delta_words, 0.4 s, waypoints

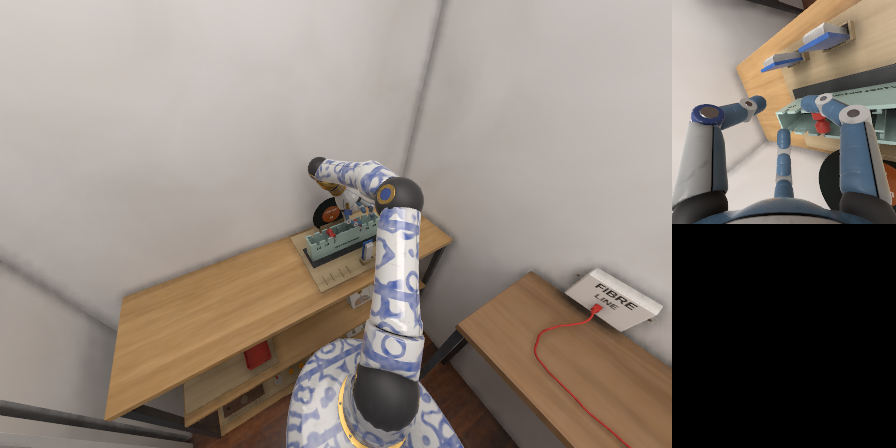R 106 546 632, 63 78 2, -70 55 45, 45, tips 0 -31 145, 26 15 145, -26 15 145. Base. Camera 1533, 0 68 73, 100 0 0

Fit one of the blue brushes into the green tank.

R right 6 up 3 near 29 tipaway 11 cw 33 tipleft 11 close 24t500501502i499499501m501500501 B500500500
